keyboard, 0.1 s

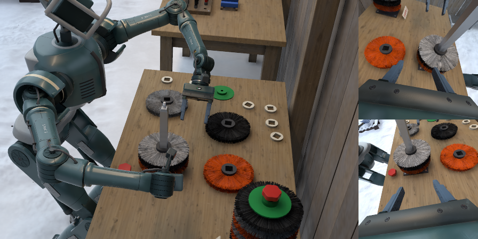R -12 1037 1026, 2 66 75, 100 0 -2, 74. L 87 1032 1329, -15 66 -74, -98 -2 19, 74. Base. Camera 1932, 2 62 79, 100 -3 0

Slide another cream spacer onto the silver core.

L> d21 f3 w10 q3
